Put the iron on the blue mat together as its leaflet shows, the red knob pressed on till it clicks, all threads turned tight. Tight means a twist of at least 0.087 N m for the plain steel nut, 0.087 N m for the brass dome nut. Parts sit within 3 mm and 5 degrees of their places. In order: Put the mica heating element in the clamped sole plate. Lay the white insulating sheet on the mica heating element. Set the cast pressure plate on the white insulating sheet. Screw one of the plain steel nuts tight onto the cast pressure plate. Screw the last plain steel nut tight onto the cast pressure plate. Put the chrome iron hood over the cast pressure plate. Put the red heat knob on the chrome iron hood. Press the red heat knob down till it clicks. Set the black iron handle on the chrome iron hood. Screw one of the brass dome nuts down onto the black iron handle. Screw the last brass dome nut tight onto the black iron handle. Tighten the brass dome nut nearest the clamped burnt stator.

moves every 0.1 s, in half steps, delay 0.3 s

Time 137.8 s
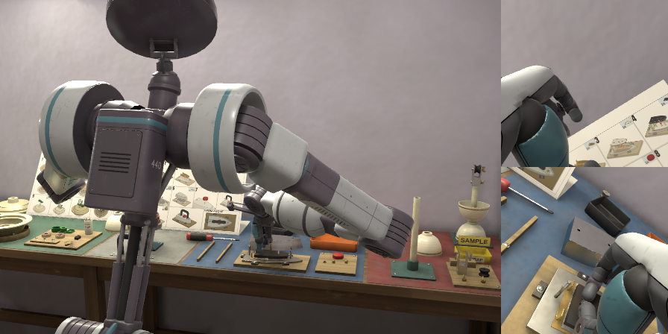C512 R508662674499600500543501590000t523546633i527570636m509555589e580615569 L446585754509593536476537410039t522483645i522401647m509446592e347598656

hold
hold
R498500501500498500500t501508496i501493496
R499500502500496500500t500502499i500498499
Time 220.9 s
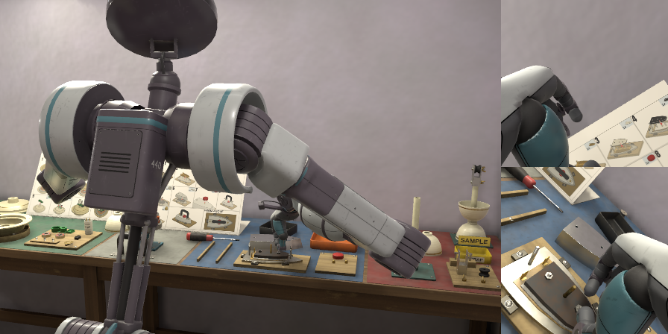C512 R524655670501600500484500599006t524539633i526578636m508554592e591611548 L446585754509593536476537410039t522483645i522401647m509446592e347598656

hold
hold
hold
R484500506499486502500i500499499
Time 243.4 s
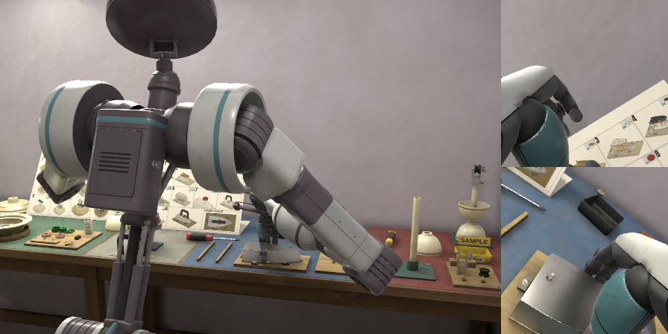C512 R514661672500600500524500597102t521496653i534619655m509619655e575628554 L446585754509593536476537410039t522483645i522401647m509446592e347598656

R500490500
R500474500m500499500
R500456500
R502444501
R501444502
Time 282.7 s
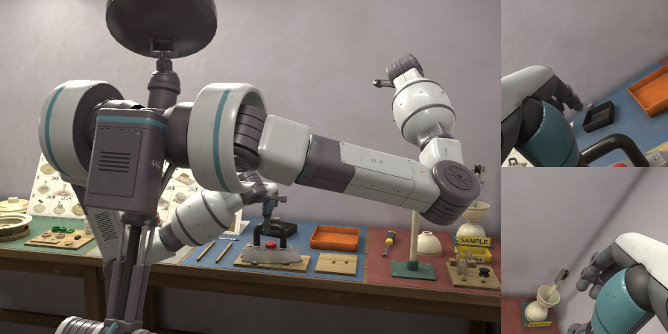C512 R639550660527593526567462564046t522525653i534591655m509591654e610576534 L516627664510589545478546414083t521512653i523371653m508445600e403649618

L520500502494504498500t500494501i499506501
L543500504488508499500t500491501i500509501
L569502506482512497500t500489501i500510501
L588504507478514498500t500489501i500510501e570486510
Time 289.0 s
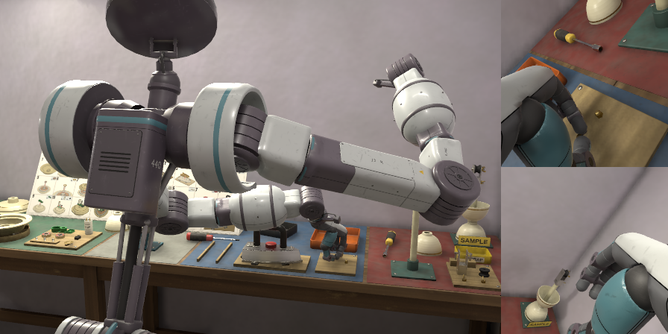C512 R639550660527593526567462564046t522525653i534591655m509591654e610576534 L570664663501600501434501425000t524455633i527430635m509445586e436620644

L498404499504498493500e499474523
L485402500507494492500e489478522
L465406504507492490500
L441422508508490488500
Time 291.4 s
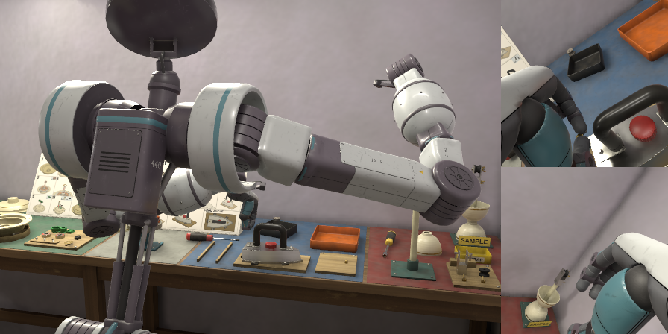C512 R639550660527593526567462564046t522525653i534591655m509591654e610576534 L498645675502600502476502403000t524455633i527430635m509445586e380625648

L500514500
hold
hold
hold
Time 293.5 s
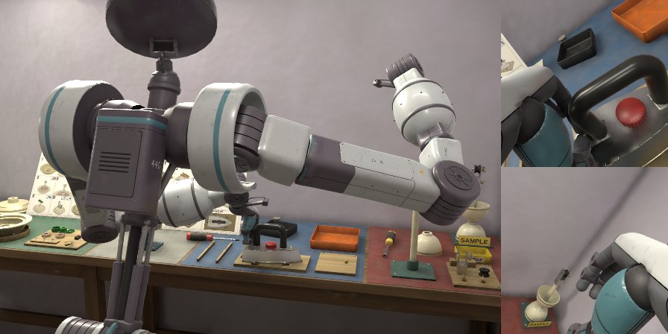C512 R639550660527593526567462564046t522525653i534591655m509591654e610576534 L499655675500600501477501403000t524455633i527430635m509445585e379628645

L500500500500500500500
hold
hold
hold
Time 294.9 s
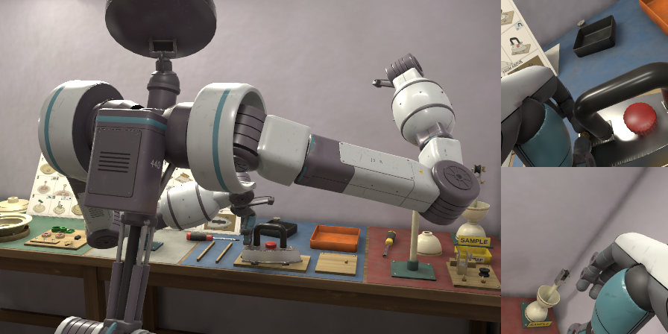C512 R639550660527593526567462564046t522525653i534591655m509591654e610576534 L498656674501600499509499400000t524457633i527428635m509445585e389633641

L502498499500488500500m500500505e515494506
L510498495501490498500m500500506e504450551
L507496498500488500500m500500503e492400596
L494500507499486502500m500500503e493394594
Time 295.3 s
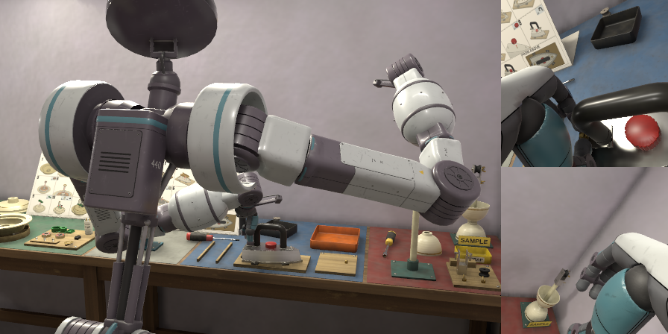C512 R639550660527593526567462564046t522525653i534591655m509591654e610576534 L498656674500600500519500402003t524459633i527426635m509446587e393633641

L490502505498486501500e499428558
L496500501498486499500e507456533
L500496500498488499500e512456531
L501498498498488501500e513450533
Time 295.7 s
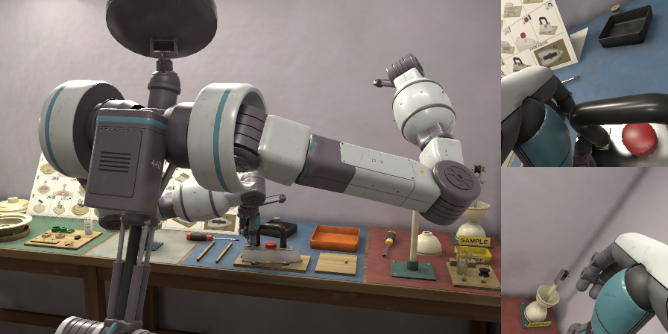C512 R639551660527593526567462564046t522525653i534591655m509591654e610576534 L498656674500600500529500404003t524459633i526425636m509446592e392615657

L499500502499488502500t500496500i500504500e512456529
L499500502500492500500t500495500i501505500
L500500500i501505500e502490507
Lt500501500i501505500
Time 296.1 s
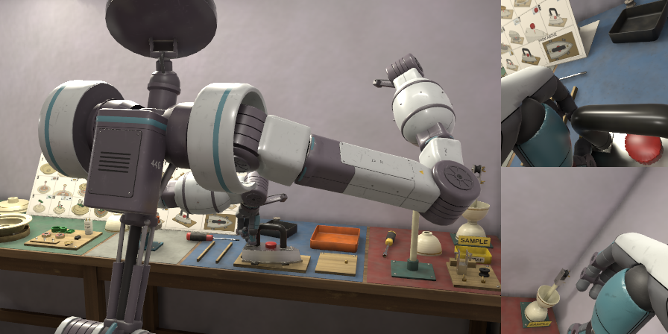C512 R639550660527593526567462564046t522525653i534591655m509591654e610576534 L498656674500600500538500407002t524458633i527425636m509446593e395606663

L499498502500526500500t501497498i501505498
L501500504500570500500t503484491i503515490m500500497e433454522
L500500506498600499500t502484492m500501496
L498500506498608499500t502483492i503515491e392430518
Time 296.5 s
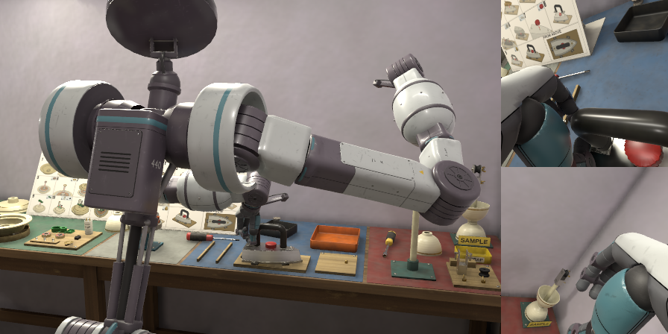C512 R639550660527593526567462564046t522525653i534591655m509591654e610576534 L498656674500600500537500407000t524456633i527430636m509446593e393603665

L498500506498610499500i503516490m500500496
L500500506496610499500t502482491m500500496e404430507
L498500506497586497500i503517489
L499500504499542496500t504482490i501517489m500499497
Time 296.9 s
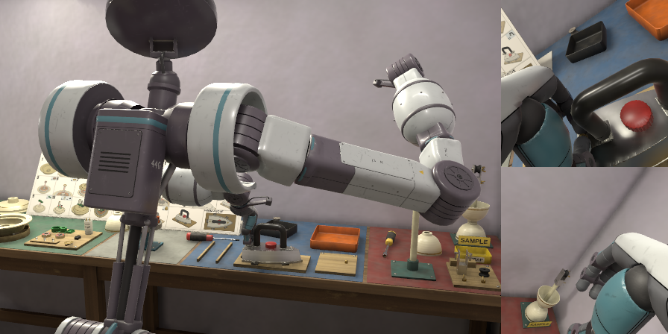C512 R639550660527593526567462564046t522525653i534591655m509591654e610576534 L498656675498600501457500410000t524456633i527431636m509446588e373589670

Lt504480489i501518489
hold
hold
Lt503489494i502510494
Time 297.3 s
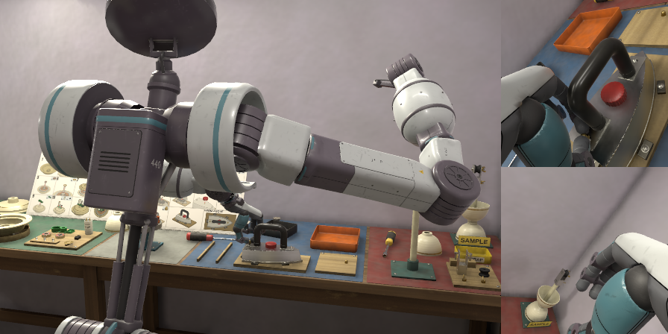C512 R639550660527593526567462564046t522525653i534591655m509591654e610576534 L498656675499600500426500433000t523455634i529431636m509445584e365582670

L497502503500490500500t501500500i501500500
L498502501500452500500t500501500e528528498
L498502499500414500500i500499500
L500502494502396501500t499502500i500498500e587564495
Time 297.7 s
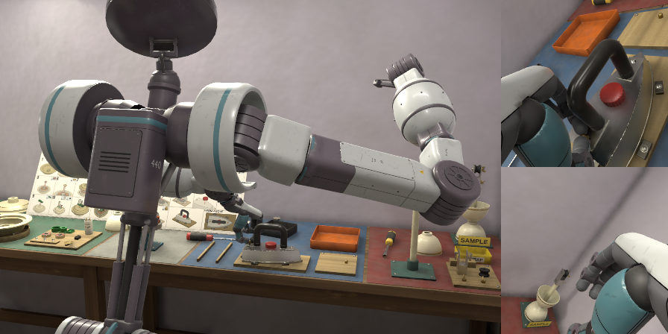C512 R639550660527593526567462564046t522525653i534591655m509591654e610576534 L498655675500600500428500431000t524455634i528431636m509445584e365583670

L502502494501392502500t502494497i500505497m500501509
L504500495503392503500t503482491i502517490m500501506e613566484
L502500492503398503500t506471483i505525483m500500501
L504500495503434505500t507468479i506527480m500500496e575532487
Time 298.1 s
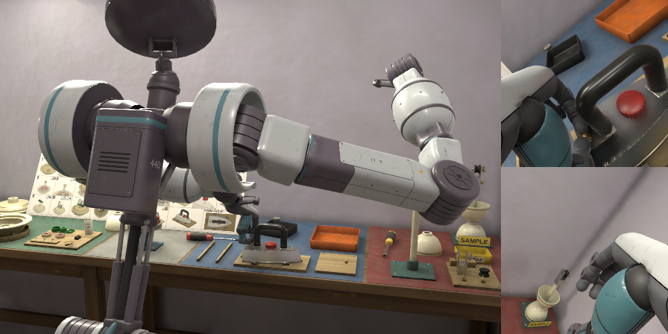C512 R639550660527593526567462564046t522525653i534591655m509591654e610576534 L497656675501600499480499402000t523457634i528430636m509445584e380595668

L503500497501482504500e530494505
L502500501501540502500i506528479m500500496
L501502504500586500500m500500496e423440527
L501502504500606500500m500500496
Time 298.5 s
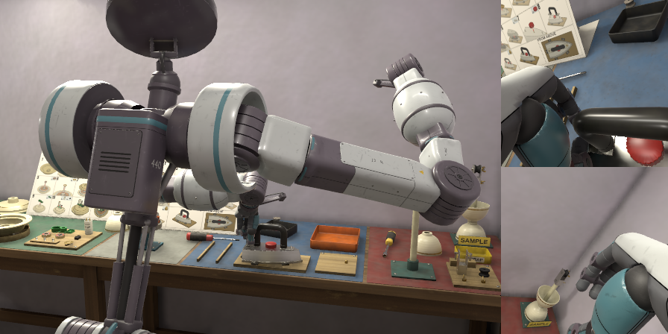C512 R639550660527593526567462564046t522525653i534591655m509591654e610576534 L498656674500600500537500407000t521455634i527432636m509446586e394602665

L501502504498610499500t507475485i505522485e395430515
L503502505498612499500t502491496i501508496m500500501
L501502504498604499500t500501500i500499500m500500502e419434505
L499502502499564498500
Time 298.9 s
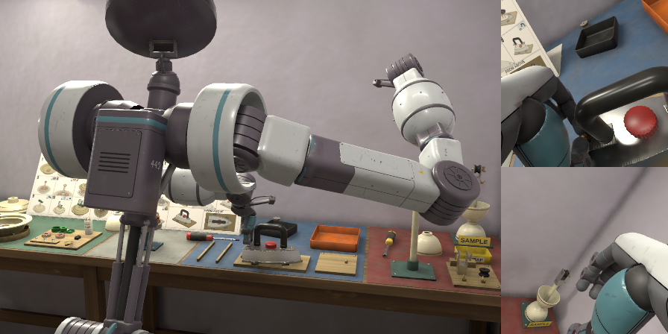C512 R639550660527593526567462564046t522525653i534591655m509591654e610576534 L498656675499600500477500403000t521455634i528432636m509446582e376589670

L499502502499514498500t500501500
L499502498499458498500t500502500i500498500m500500501
L499500496500414500500t500504500i499496500e558554494
L500500494502396501500t501505500i499493500m500500503
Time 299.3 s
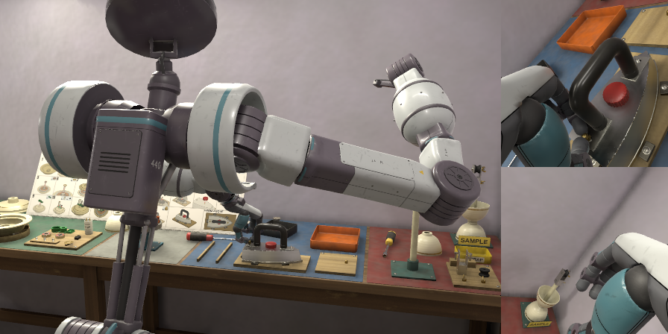C512 R639550660527593526567462564046t522525653i534591655m509591654e610576534 L498656676499600500428499430000t521456634i528431636m509446584e366580671

L502498494504392501500t503496499i499500500m500500509e603562491
L502502494503390503500t503492499i500501500
L503498497503398503500t502492499i500501499e606560479
L501500496501434502500t502497498i501503498m500499501e572532488
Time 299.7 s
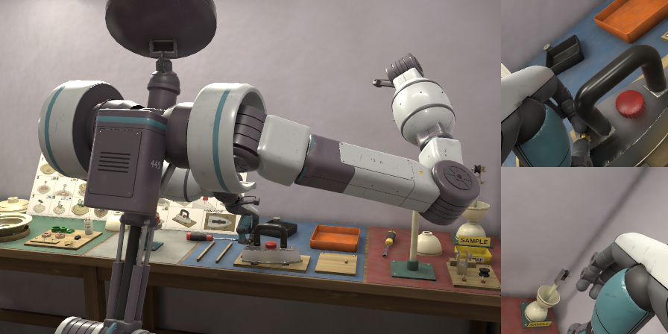C512 R639550660527593526567462564046t522525653i534591655m509591654e610576534 L498656675501600499490499401003t522459634i527426636m509446587e380593669

L500498500503480505500t503489494i502511494m500500497e528494504
L498500506501540502500t504479487i504521488m500501496
L500500508500586500500t506471481i506526482m500501496e424436525
L500500508500606500500m500500496e401428523
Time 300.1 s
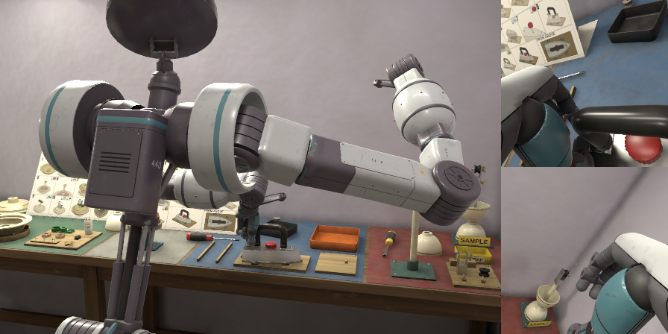C512 R639550660527593526567462564046t522525653i534591655m509591654e610576534 L498656674501600499538499407000t523454633i527429635m509446593e394600667

L500500508498610499500t504476486i504521487e398430514
L502500509498612499500t501492496i501507496m500500501e400432508
L502500507499604498500t500500499i501500500e417436505
L500500506499562498500t500501500i500499500
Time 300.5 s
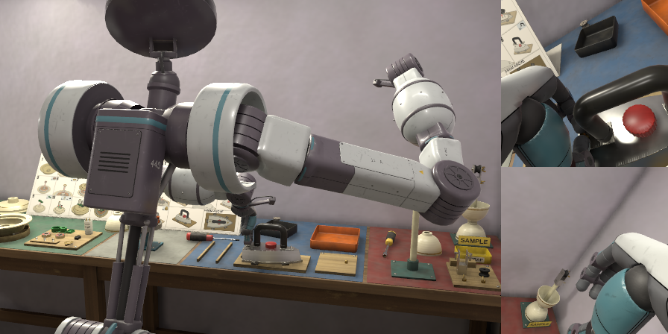C512 R639550660527593526567462564046t522525653i534591655m509591654e610576534 L498656674499600500477500403000t523454634i527430635m509446588e376586671

L499500504499512498500t500501500i500498500m500500501
L500502500499458498500t500501500i500497500
L499502496500416500500t500503500i500496500e558554494
L500500494502396501500t500504500
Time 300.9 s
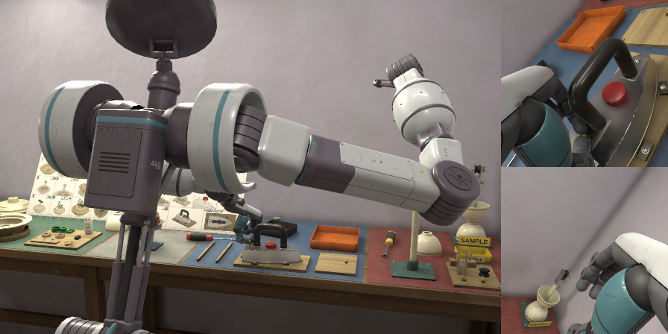C512 R639550660527593526567462564046t522525653i534591655m509591654e610576534 L498656675499600500428500431000t523455634i528430635m509447589e366578672

L503498497504392501500t501499500i499501501m500499504e603564491
L502502494501392502500t501498500i500504501
L502498494503398503500t501498499e606560481
L501500496503434505500i501505500e574530491
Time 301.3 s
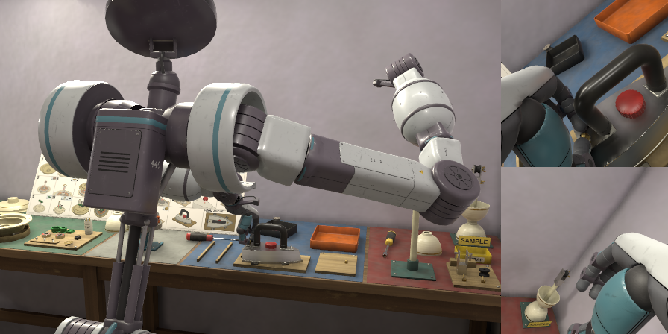C512 R639550660527593526567462564046t522525653i534591655m509591654e610576534 L498656675501600499480499402002t523458634i528426635m509447589e381591670

L502498501503480505500i500506500e530494505
L501498502501540502500t502489495i502511494m500500498
L499500504500586500500t503477488i504519486m500501496e424438523
L497502503498606499500t505469481i506526478
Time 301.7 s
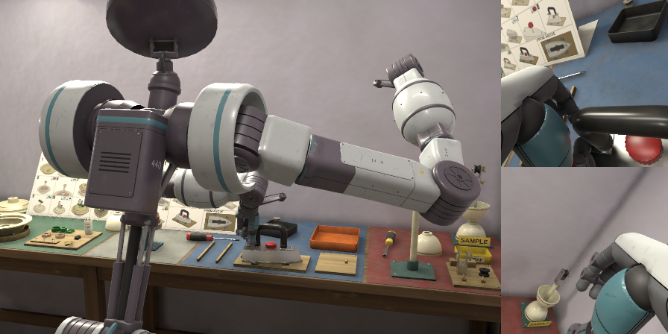C512 R639550660527593526567462564046t522525653i534591655m509591654e610576534 L498656674500600500537500407000t524457633i528431636m509446593e395598668

L498500506498610499500m500500496e394430512
L498500506498612499500t505468480i506528478m500500496
L498500506499604498500m500500496e416434502
L496500505499564498500m500500496
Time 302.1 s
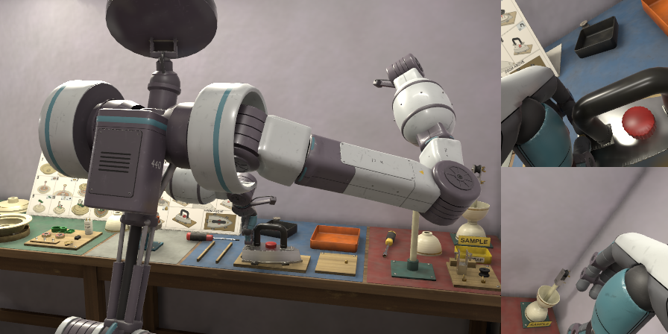C512 R639550660527593526567462564046t522525653i534591655m509591654e610576534 L499656675499600500467500405000t524456633i528432636m509446589e377585672

L496500505499524498500m500500496
hold
Li506529476m500500496
L500500500500500500500
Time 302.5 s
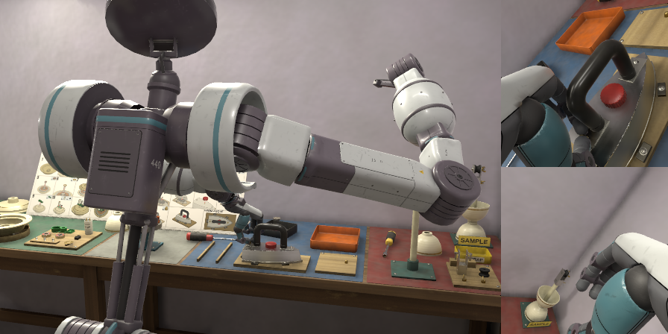C512 R639550660527593526567462564046t522525653i534591655m509591654e610576534 L499655675499600500426500433000t524455634i528431637m509446584e367575673

hold
Lm500499498
hold
L500500500
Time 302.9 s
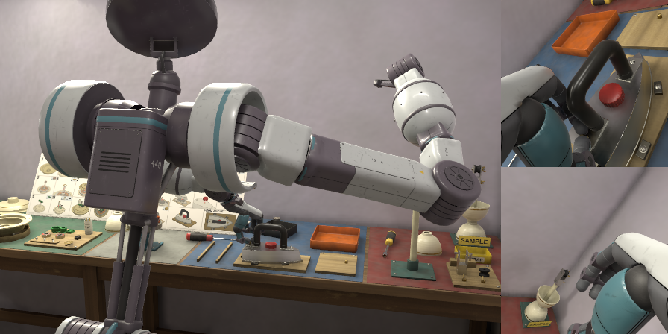C512 R639550660527593526567462564046t522525653i534591655m509591654e610576534 L499655675499600500426500433000t524455634i528431637m509446580e367576673

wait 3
Lt505471480i506528478m500499500
L497502503500498500500t502485492i502515491
L496502505500488500500t500501500i500501500m500501500
L495504503500454500500i499499500m500501500
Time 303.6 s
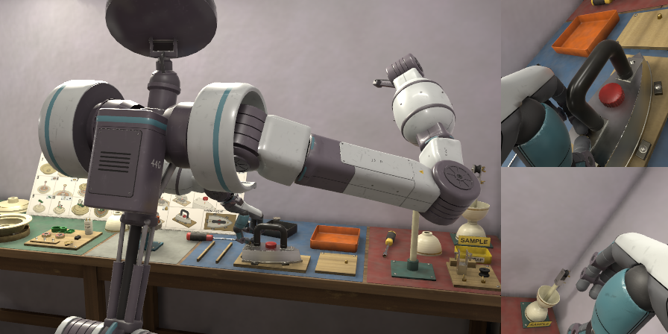C512 R639550660527593526567462564046t522525653i534591655m509591654e610576534 L499655675500600500426500433000t524455634i528431637m509445579e367576673

L499506498500416500500e559554497
L499504496502396501500t500502500i499498500
L502500494503392503500t501494497i500507496m500500514e602564493
L502502494503392503500t503481490i503518488m500500511
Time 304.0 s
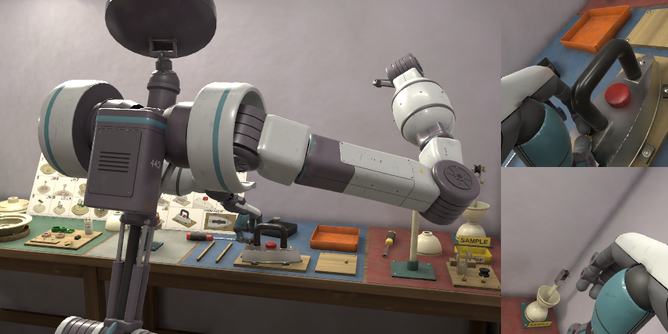C512 R639550660527593526567462564046t522525653i534591655m509591654e610576534 L498656675500600499453499412000t524456634i528430637m509445579e371582672

L502500494503400503500t505471483i505526481m500500505e604560481
L501502496501434504500t506468479i506527479m500500496e572530490
L502502499501480504500m500500496
L501502502501538502500i507528478m500500496e475462515
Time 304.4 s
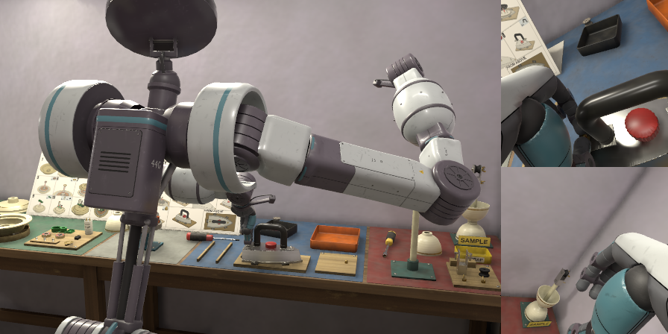C512 R639550660527593526567462564046t522525653i534591655m509591654e610576534 L498656675502600499520499402000t523456633i527432636m509446589e391596669

L501502504500586500500m500500496
L500502506500608500500e402430521
L500504506500612500500t505475485i505523484m500500498
L503504505498612499500t502491496i502508496m500500501e404432507
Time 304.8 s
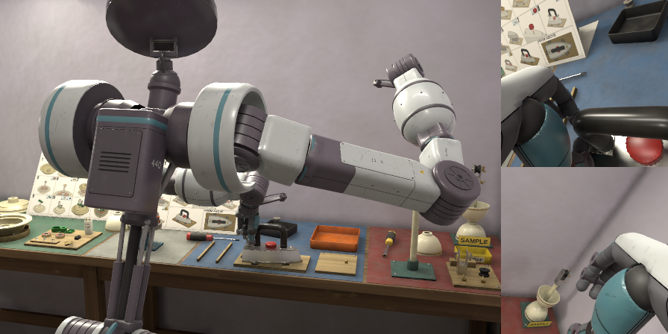C512 R639550660527593526567462564046t522525653i534591655m509591654e610576534 L498656675500600500508500400000t523455634i527432636m509446583e387590671

L501502504498604499500t500501500i501500500m500500502
L499502504499564498500i500499500
L499502502499512498500t499502500
L499502498498456499500t500502500i499498500e523526499
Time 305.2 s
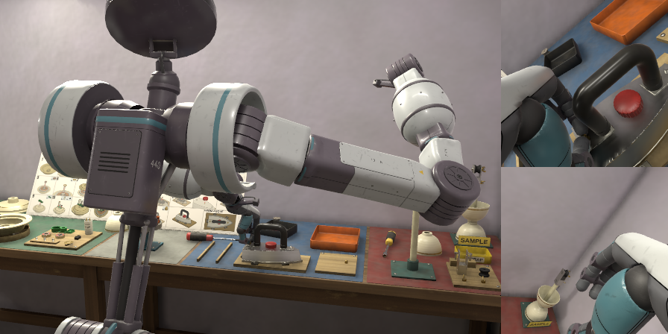C512 R639550660527593526567462564046t522525653i534591655m509591654e610576534 L498656675499600500440499420000t523456634i528432636m509446582e369575673

L499502496500416500500t500504500i499497500
L499502496502396501500t501505500i499492499m500500503e583562495
L500500494502392501500t501496499i500502499m499500510
L502498494503392503500t502492499i501506499e608562488
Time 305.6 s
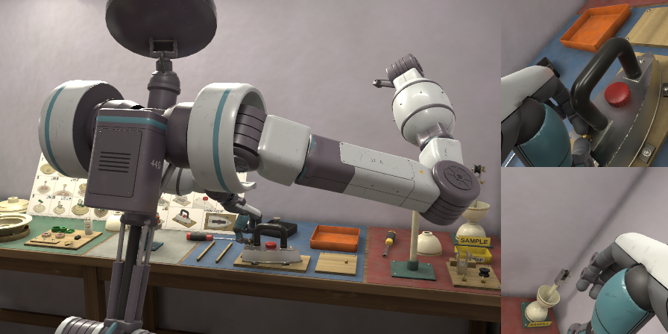C512 R639550660527593526567462564046t522525653i534591655m509591654e610576534 L498656675500600499444499417000t522457634i527430636m509446583e372580673

L502502494503400505500i501505500
L503500497503434505500t501500500i501505500e572532490
L501500498503480503500t502494497i501505497m500500499e529494502
L501500504501540502500t503483490i503516489m500500496
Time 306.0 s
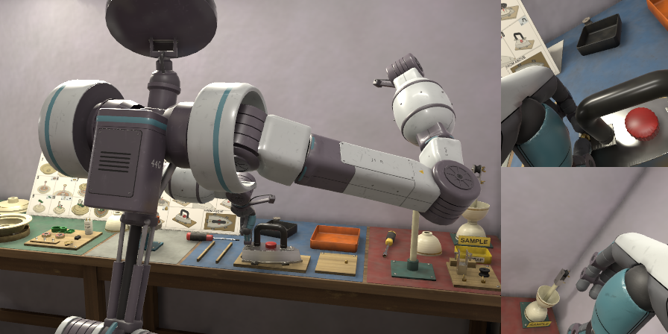C512 R639550660527593526567462564046t522525653i534591655m509591654e610576534 L498656674501600499520498402000t523456634i527431636m508446592e392594670

L500502506499586502500t505472483i506525481e427438522
L498502506500606500500t505470480i506527478m501500496
L498502506498610499500t504476486i504522485m500500498e397432511
L500502508498612499500t501492496i502508496m500500501e402430506
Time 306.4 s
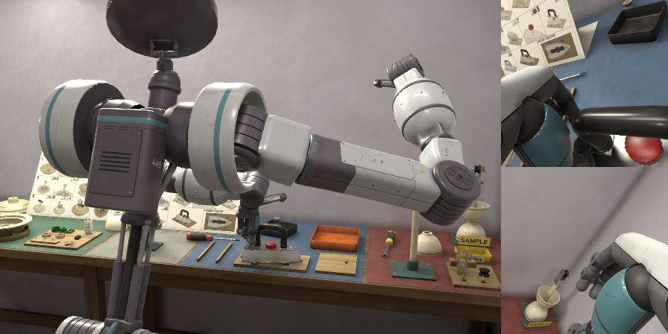C512 R639550660527593526567462564046t522525653i534591655m509591654e610576534 L498656674500600500517500402000t523455633i528431636m508446591e388588672

L500502506498604499500t500501500i500499500e420434503
L498502506499562498500
L496502505499512498500t500502500m500500501
L498502501499456498500i500498500e520530497
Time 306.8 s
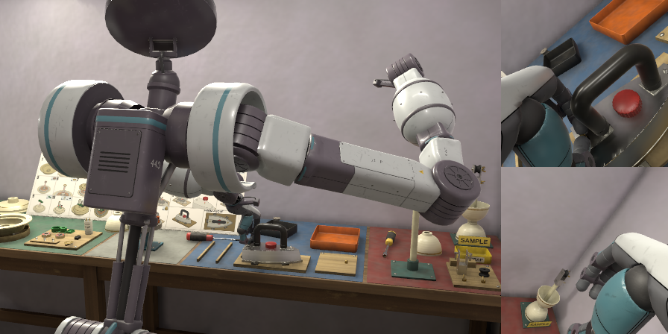C512 R639550660527593526567462564046t522525653i534591655m509591654e610576534 L499656675499600500433499426000t524456634i528431636m508446590e370573674

L499500496500414500500t500504500i500496500
L500500494502396501500e585562496
L502498494502392501500t501497500i500503500m500500503
L504498495503392503500t501493500i500506500e606564488
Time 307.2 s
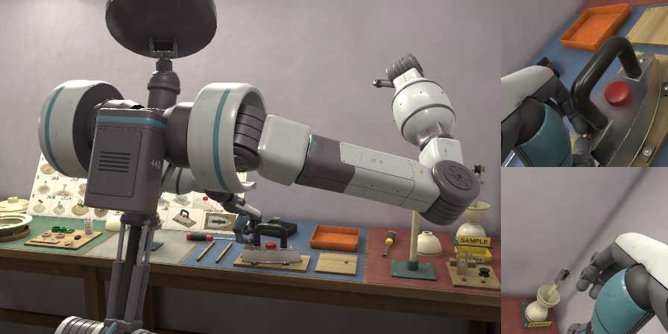C512 R639550660527593526567462564046t522525653i534591655m509591654e610576534 L498656676500600499444499417000t524457634i528430636m508446590e373578674

L500504494501400504500m500500502e605548490
L501500496503436503500t500499499i499501499e573512499
L502500499503480503500t502489494i502511493m500500498e532486505
L501500502501536502500t504478486i505521485m500501496
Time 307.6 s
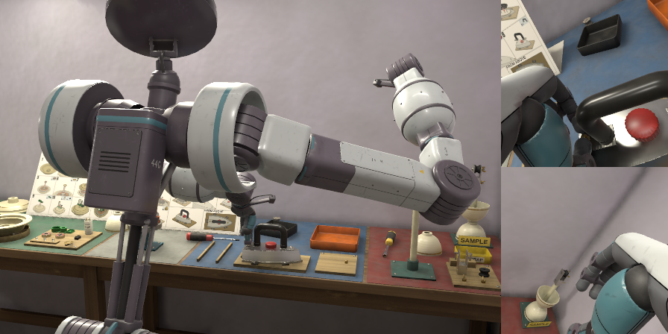C512 R639550660527593526567462564046t522525653i534591655m509591654e610576534 L498656674501600499520498402000t524456634i528431636m508446593e392590671

L500500506499582502500t505470481i506527479
L500500506500604500500m500500496
L500500506498610499500i507528478m500500496
L500500506498610499500t506470480m500500496e401438504
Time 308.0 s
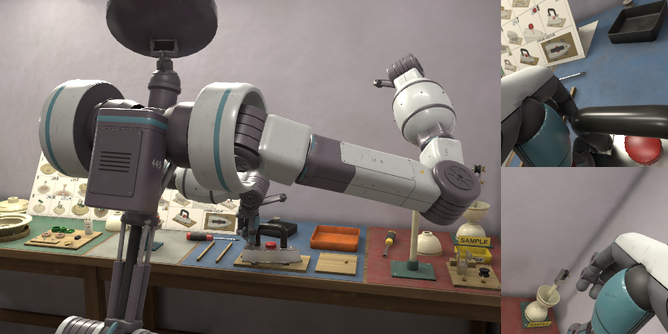C512 R639550660527593526567462564046t522525653i534591655m509591654e610576534 L498656674500600500509500400000t523455633i527431636m508447590e389584673

L500500506499606498500m500500496
L498500506499570498500m500500496
hold
Lm500500496
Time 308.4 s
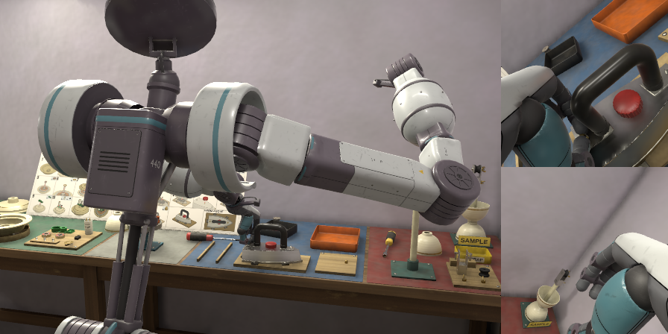C512 R639550660527593526567462564046t522525653i534591655m509591654e610576534 L499656675499600500435499424000t523455633i527431636m508446585e371572675

L499500504501500498500
hold
Lm500498498
L500500500
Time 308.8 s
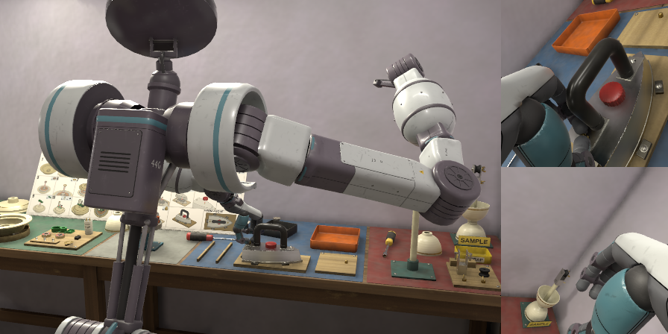C512 R639550660527593526567462564046t522525653i534591655m509591654e610576534 L499656675500600500426500432000t524455634i527431636m508446581e368571674

hold
hold
hold
L499500504500498500500t505473482i506526480
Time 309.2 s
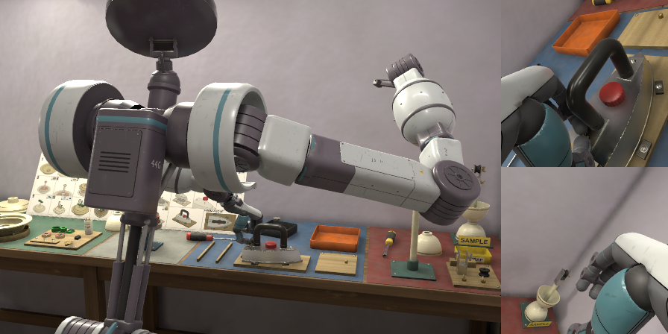C512 R639550660527593526567462564046t522525653i534591655m509591654e610576534 L499656675500600500426500432000t524455634i527431636m508444579e368571674

L496500505499490502500t502487493i502513492
L496500505499454502500t500501500i500500501e525526499
L495500503500414500500i500499500e555550498
L497502497502396501500
L499502496501392502500t501493497i501506497m500501514e600566494
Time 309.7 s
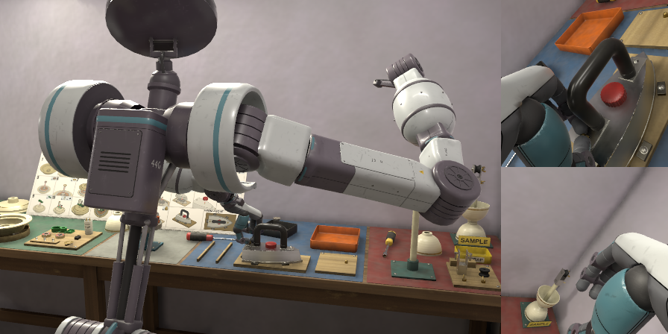C512 R639550660527593526567462564046t522525653i534591655m509591654e610576534 L498656675500600499444499417000t524455634i527432636m508444579e370573674

L504502495501392502500t503482491i504517490m500501511
L504500495503398503500t505471483i506526482m500501505e605548490
L503500497503434503500t508468479i507527479m500500496e575512499
L504500499503480505500t508468479m500500496e536484506
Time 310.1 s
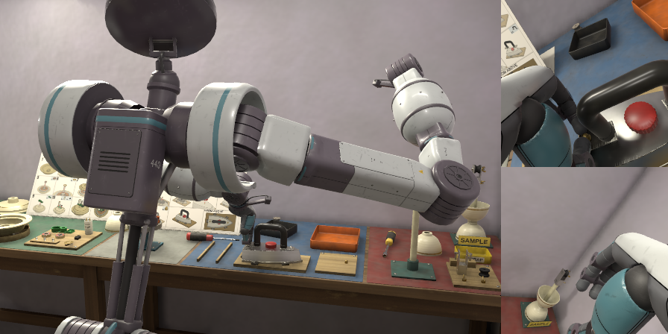C512 R639550660527593526567462564046t522525653i534591655m509591654e610576534 L497656675501600498510498401000t522456634i527433635m509446588e387587672

L503500503501536502500i507528478m500500496
L504502507500582500500m500500496
L504502507500604500500t509468478
L504502507500610500500t507473483i505523483
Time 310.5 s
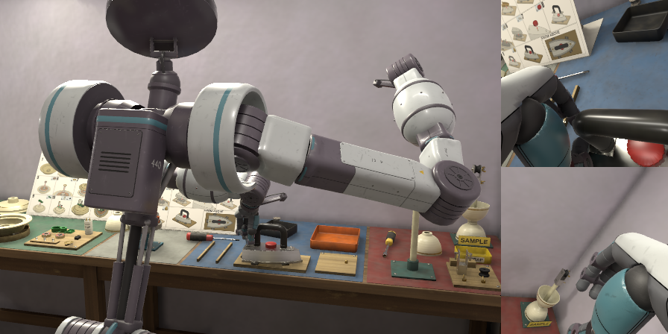C512 R639550660527593526567462564046t522525653i534591655m509591654e610576534 L497656674500600500519500402000t521455634i527432636m509446584e393586673

L505502506498612499500t502489495i502510495m500500501e405438503
L503502505498606499500t500501500i500499500m500500502
L501502502499568498500
L499500502499520498500t500501500e485486500
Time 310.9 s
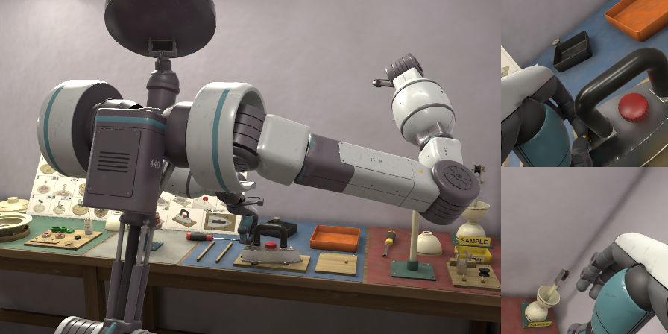C512 R639550660527593526567462564046t522525653i534591655m509591654e610576534 L498656675499600500450500413000t521455634i528433636m509446581e374574675

L499500498500462500500t500502500i500499500
L499500496500418500500t500504500i499497500e554550499
L500502494500398500500t501506499i499492499m500500503e580560499
L501500496502392501500t503496499i500501499m500500510
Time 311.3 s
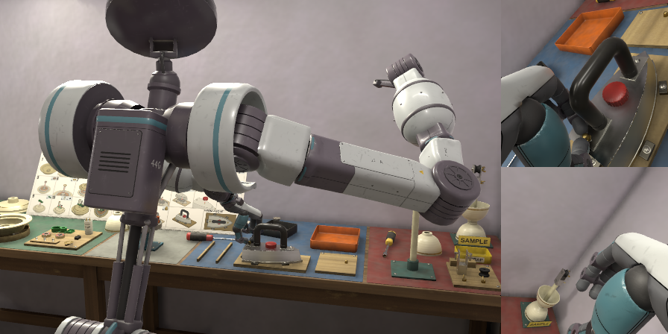C512 R639550660527593526567462564046t522525653i534591655m509591654e610576534 L498656675499600499443499418000t521457634i527431636m509446583e370571675

L502500494503390503500t503492499i500501499e605566490
L500500494503396503500t502493500i500501500e606550488
L501498496503430503500t501497498i500501499m500499501e576516496
L502500501503476505500t503489494i502509495m500500497e538488505
